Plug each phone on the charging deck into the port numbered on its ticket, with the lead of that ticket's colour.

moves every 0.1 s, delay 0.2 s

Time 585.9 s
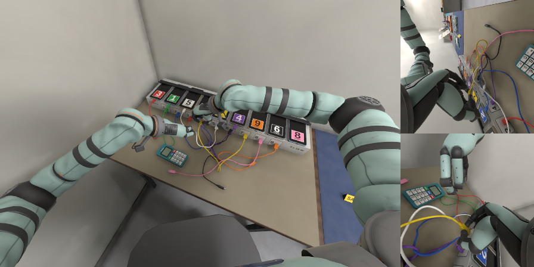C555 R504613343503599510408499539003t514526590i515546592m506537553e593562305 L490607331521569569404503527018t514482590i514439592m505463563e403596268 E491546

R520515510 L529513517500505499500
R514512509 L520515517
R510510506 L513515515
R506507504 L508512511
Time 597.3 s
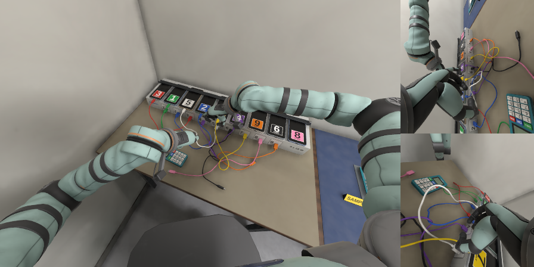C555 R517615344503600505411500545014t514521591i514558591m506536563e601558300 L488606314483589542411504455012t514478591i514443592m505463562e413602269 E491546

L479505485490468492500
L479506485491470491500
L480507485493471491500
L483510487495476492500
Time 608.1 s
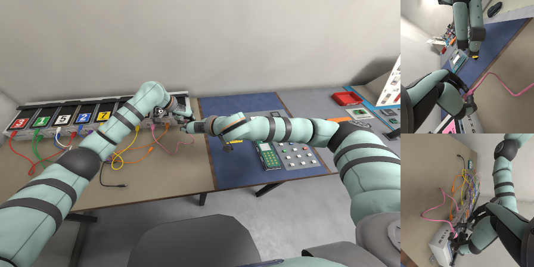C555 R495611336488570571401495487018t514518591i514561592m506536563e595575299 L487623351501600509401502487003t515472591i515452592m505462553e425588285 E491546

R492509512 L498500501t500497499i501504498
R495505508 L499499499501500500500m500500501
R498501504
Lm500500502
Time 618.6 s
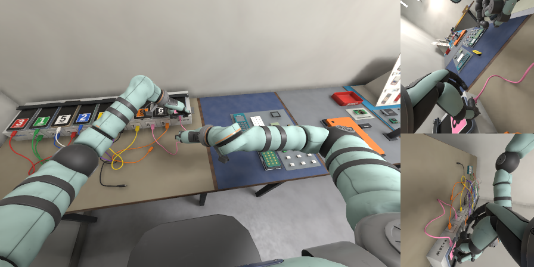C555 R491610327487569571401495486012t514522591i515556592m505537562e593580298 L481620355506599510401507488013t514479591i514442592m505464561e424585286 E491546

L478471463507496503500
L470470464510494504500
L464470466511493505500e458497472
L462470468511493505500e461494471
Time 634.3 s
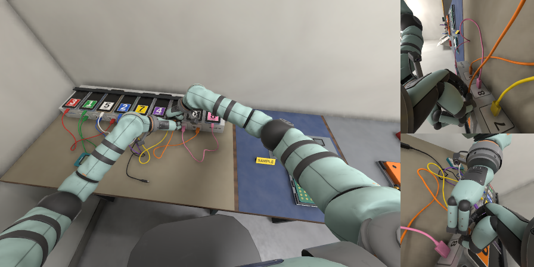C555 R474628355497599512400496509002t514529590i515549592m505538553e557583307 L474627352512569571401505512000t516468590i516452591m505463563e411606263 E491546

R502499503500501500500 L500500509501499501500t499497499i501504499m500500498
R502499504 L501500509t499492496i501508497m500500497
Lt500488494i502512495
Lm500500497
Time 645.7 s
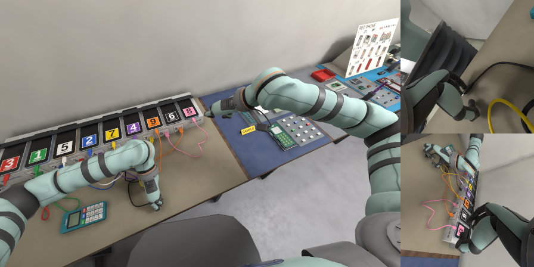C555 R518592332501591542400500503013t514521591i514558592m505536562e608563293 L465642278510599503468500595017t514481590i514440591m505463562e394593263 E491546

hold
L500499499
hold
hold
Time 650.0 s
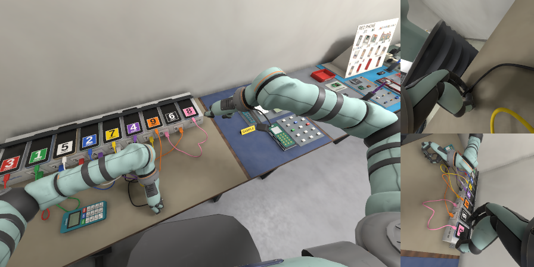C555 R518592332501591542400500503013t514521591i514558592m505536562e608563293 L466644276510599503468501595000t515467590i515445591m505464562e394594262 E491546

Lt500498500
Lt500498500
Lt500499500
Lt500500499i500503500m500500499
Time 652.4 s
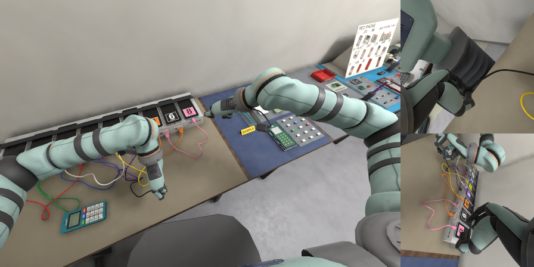C555 R518592332501591542400500503013t514521591i514558592m505536562e608563293 L473620282510599503468500595000t515464589i515447590m505463554e397580276 E491546

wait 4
L499499499
hold
hold
hold
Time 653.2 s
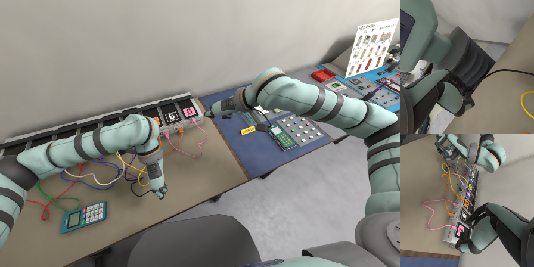C555 R518592332501591542400500503013t514521591i514558592m505536562e609563293 L473619282510599503468500595000t515464589i515448591m505463554e397580276 E491546

R497500494501499503500t500502499i500498499 L501498502498496500500
R493502487502498506500t501507498i501494498m500500499 L503498506495490499500
R488505478503496511500t500503499i500497499m500500501 L505496511491483497500
R484508471504494515500t501507498i501494498m500500498 L505495515489477496500
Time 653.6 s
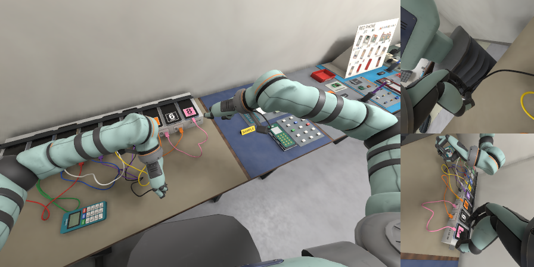C555 R517593330498590543400497502012t514522590i514557591m505536562e609564292 L473619283510599501464502593000t515464589i515448591m505463554e397580276 E491546

R482510466505493517500t500498501i500502501m500500501 L506495517487473494500
R480510464506492518500 L506495518487471492500i501503498
R480510464506492519500 L506495519488470491500t501497499i501504498m500500499
R480511464506491518500 L506495518489470490500t501496498
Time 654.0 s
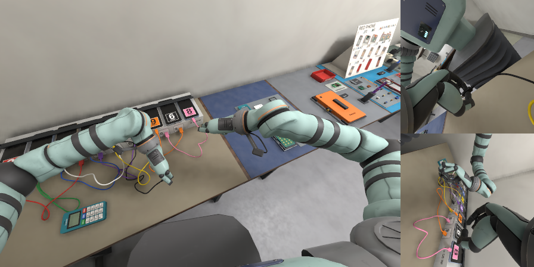C555 R509597318474584547403475492006t515526589i515553591m506536561e612575285 L476618289519597488434522572000t515464589i515448591m505463554e395582273 E491546

R480512465506491517500 L505495517491470488500t501495498i501505498e494523474
R480512467506491517500 L505495517493469487500t501494497m500499499e495525471
R481510476505492514500 L506495517494469486500i501506497e496524469
R482509487504494510500 L506495516495469485500
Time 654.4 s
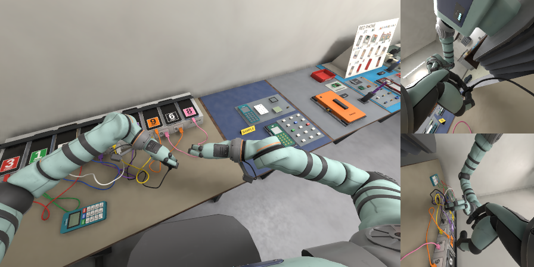C555 R499601303447569549416452477010t515524590i515556591m505536562e611592271 L479616298541590486415543532000t515464590i515448591m505463554e392590264 E491546

R484509500502497505500 L506496515497470485500
R486507509500499502500 L506496513499473486500
R490504510 L505496510500479489500
R494502507 L504497506501486493500
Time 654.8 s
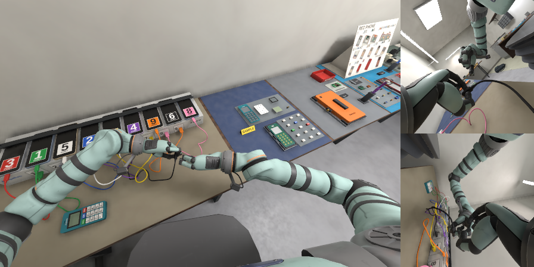C555 R491606300435559549424443468010t515524590i515556591m505536562e607599268 L483614306561579504422561490000t515464590i515448591m505462553e391600251 E491546

L503498501501493496500t501495498i501505498
R499499500 Lt500498499i500503499
R500499499 Li500502499
Lm500501501
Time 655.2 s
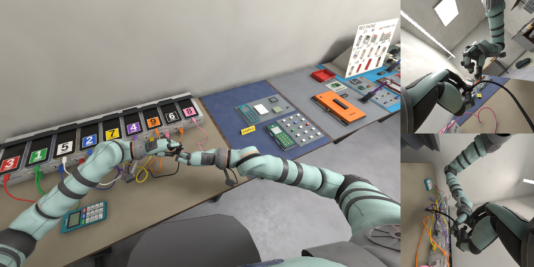C555 R489607302435559548425442469010t515524590i515556591m505536562e605600272 L484613309567573515431569477000t515464590i516448591m505462553e394606243 E491546

hold
hold
L501498499
hold
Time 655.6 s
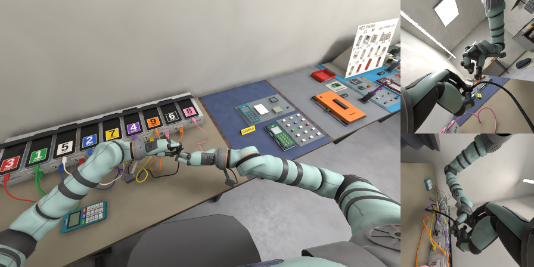C555 R489607302435559548424442469010t515524590i515556591m505536562e605600272 L484613309567573515431569477000t515464590i515448591m505463554e394606243 E491546

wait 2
R497501501t500505500i500495500
R494503502
R491504503
R490506504i501495500
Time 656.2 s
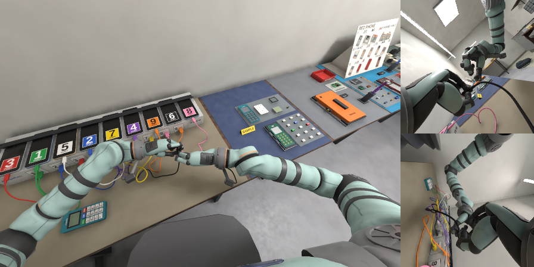C555 R488608303435559548424442469007t515525590i515554592m505536562e604600272 L484613309567573515431569477000t515464590i515448591m505463554e394606243 E491546

R491506504
R492504503t500501500i500496500
R495502501t500502500i500498500
Rt500503500
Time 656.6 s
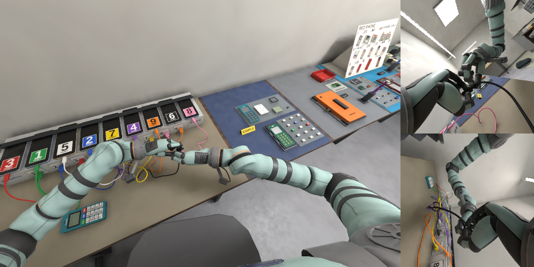C555 R484611305435559548424442469001t515529590i516548592m506536562e600602274 L484613309567573515431569477000t515464590i515448591m505463554e394606243 E491546

Rt500499500 L501499499i500503499m500500501
Rt500501499i501497499m500500499 Lt502498499
Rt500503498i501495497m500500497
Rt500503499i501496498
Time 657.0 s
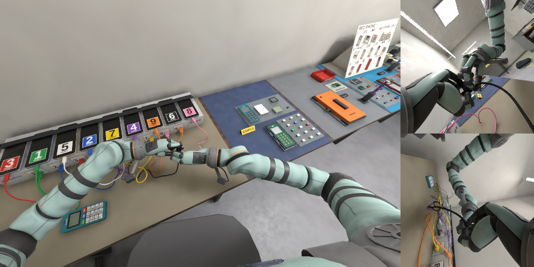C555 R483611305435559548424442469000t515530590i515547592m506536562e599603274 L484613309567573515431569477000t514464590i515448591m505463554e394606243 E491546

Rm500500497
Rm500500497
hold
Ri500497499m500500497
hold
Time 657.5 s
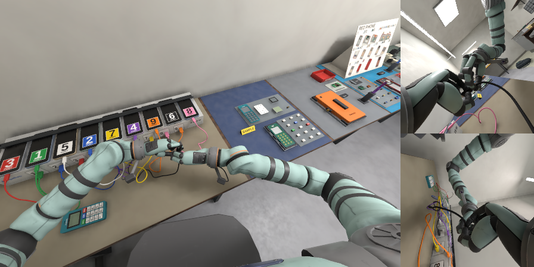C555 R483611305435559548424442469000t516531590i516545591m506536558e599603274 L484613309567573515431569477000t515464590i515448591m505463555e394606243 E491546

hold
Rm500501499 Lt500499500i500501500
Ri500498499 Lt501500500i500501500
Lt500501500i500499500
Rm500500501 Lt500502500i500498500
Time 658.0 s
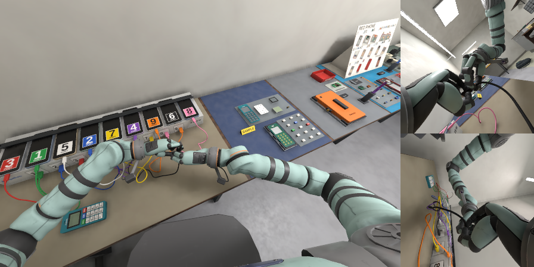C555 R483611305435559548424442469000t516531590i516545591m506537555e599603274 L484613309567573515431569477000t515464590i515448591m505463555e394606243 E491546

Lt500503500i500497500
Rm500500502 Lt500503500i499497500
Lt500513501i499492500m500500503
Lt499513500i499492500m500500505
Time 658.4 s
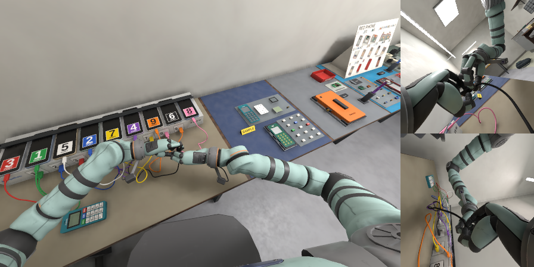C555 R483611305435559548424442469000t515531590i516545591m506537556e599603274 L484613309567573515431569477000t515467590i515445591m505463555e394606243 E491546

Li499494500m500501506
Lt499506500i500499500
Rt499501500 Li500502500m500500503
hold
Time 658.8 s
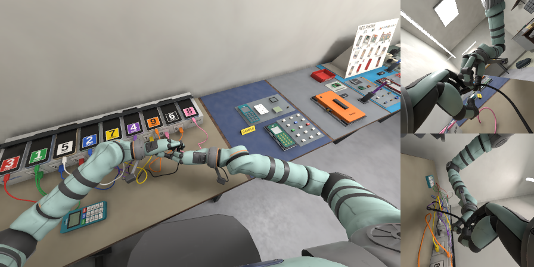C555 R483611305435559548424442469000t515531590i516545591m506537557e599603274 L484613309567573515431569477016t514479590i514438591m505463560e394606243 E491546

L500498499500499501500
R500498499501499499500i500498500m500500501 L500498499499499502500i500501500
R500498499502499495500 L501498499497500507500
R500498499503499490500i500499500e494502504 L501497499494501515500
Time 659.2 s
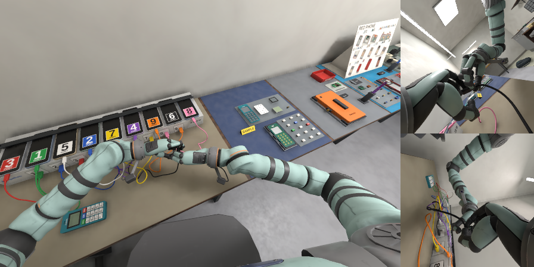C555 R483611305435559548424443468000t515530590i516545591m506537557e599603274 L484613309566573516431568476017t514481590i514440591m505463562e394606243 E491546

R499498499505500485500i500498499m500500501 L501494499490501523500
R499499499507500482500m500499502 L501493499488500528500
R500498499509500481500 L501493499488499529500m500500501
R500498498509500480500 L501494500488499528500
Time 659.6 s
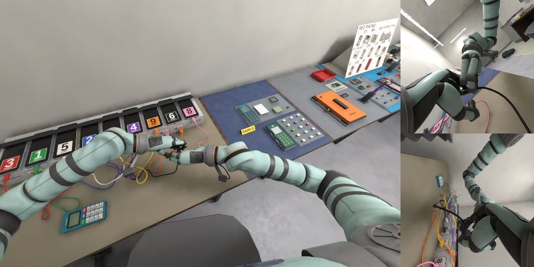C555 R483611305446566551416459465000t515530591i516545592m506537558e596603276 L484612308545589506415544471017t514481590i514440591m505463562e388594254 E491546

R501498499508500481500i500499499 L501501500492499524500
R501498499507500481500 L501513499498498517500e514492519
R501498499507500481500m500501501 L502523499503498510500
R501499499508500482500 L502530499506498506500
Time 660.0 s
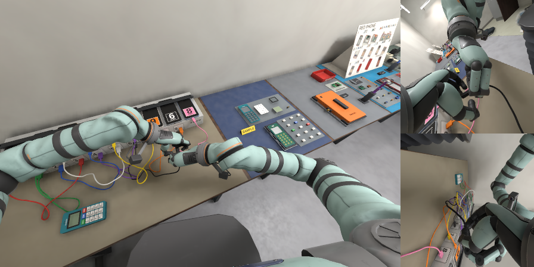C555 R484612306466572560408489461000t515530591i516545592m506536560e590600284 L483613308508600494406505466016t514481590i514440591m505463563e391577272 E491546

R501503499508500485500 L502533498508498504500
R501511499506500489500 L502533498508498503500
R500519500504500493500 L503531498507498503500
R500527501t499501500 L503527497506499502500
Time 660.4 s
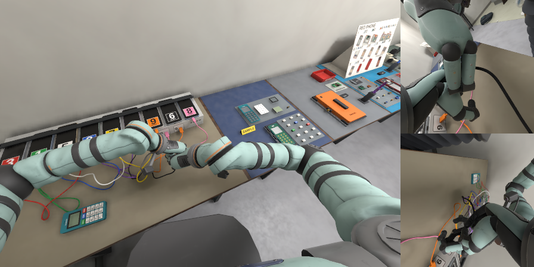C555 R485613305484571568409516461000t515530591i516545592m506537560e582596293 L484626309499600503407500463017t514481590i514440591m505463563e395583272 E491546

R500532501 L503522497504499501500
R500534502 L502517497t501500500
R500535502 L502512497
R500534502 L502510496m500500499
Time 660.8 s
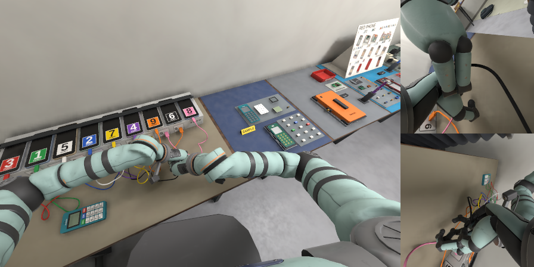C555 R485625305486570570410521462000t516530591i516545592m506537560e581600290 L484638309497600508408500461017t513481590i514440591m505463563e397591267 E491546

R500529502499501499500 L502508497502500501500
R500522501498501499500 L501506498
R501515500497500499500t500501500i500502500m499500502 L500503499
R501509499498500499500
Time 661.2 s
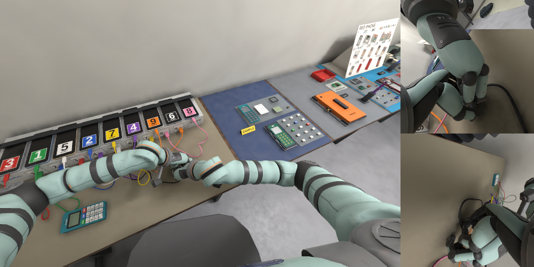C555 R485639306487571570410521462000t515531590i516544591m506537560e582605284 L484643309496600509408500461017t514481590i514440591m505463563e398594266 E491546

R500505499t499501501 Li500500501
Rt499501500i499503501m500500501
R500502498499500500500i499504502
Ri499505503 Li500500502
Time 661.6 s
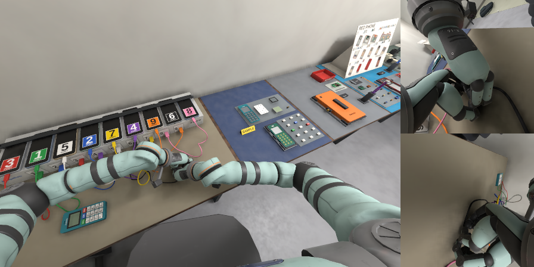C555 R485642306488572568410521462000t515532591i516544590m505537562e582605284 L484644309496599510408500461017t514481590i514440591m505463562e398595266 E491546

hold
Ri499506504
Lt500495500i500504501
Ri499507504
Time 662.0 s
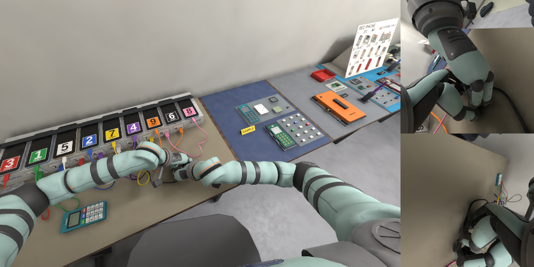C555 R485642306488573568410521462000t515532590i516544590m505537562e582605284 L484644309496599510408500461016t514481590i514441591m505463562e398595265 E491546

Li500504501
Rt499500500i499508504 Li500504501
Ri498508504 Lt500498500i500504501
Ri498508505 Li500505500
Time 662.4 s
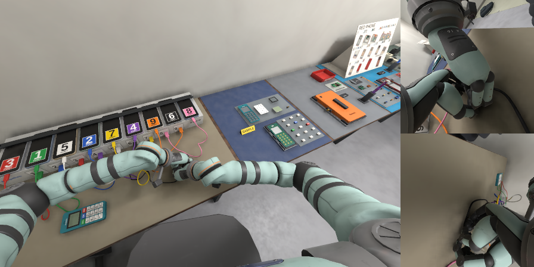C555 R485642306488573568410521462000t515532590i516545590m505537562e582605284 L484643309496599510408500461011t514476590i514442591m505463562e398595265 E491546

Ri498509505 Lt500498500
Lt500498500
Lt500498500i500504501
Rt498500500i498510505 Li500504501
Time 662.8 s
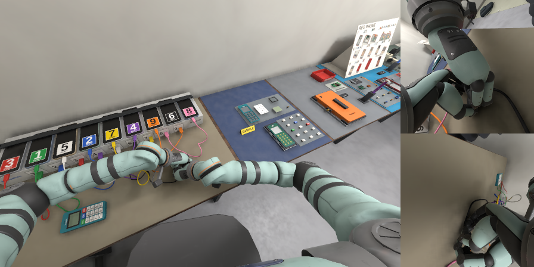C555 R485642306488573568410521462000t515532590i516545591m505537562e582605284 L484643309496599510408500461008t514474590i514444591m505463562e398595266 E491546

Lt500498500
Ri498511505 Lt500498500i500505500
hold
Ri498511506 Lt500498500i500505500
